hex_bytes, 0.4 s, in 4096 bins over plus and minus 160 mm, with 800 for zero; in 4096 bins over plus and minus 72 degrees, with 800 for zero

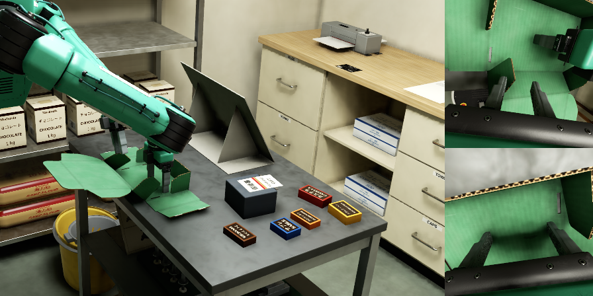R -147 908 1689, 0 100 0, 53 0 -85, 90. L -270 833 1748, 25 92 -30, 50 -39 -78, 40. Base. Camera 1763, 3 42 91, 100 -6 0

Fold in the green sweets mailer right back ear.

8008008008008008002D9722775739934926848A2E800800800
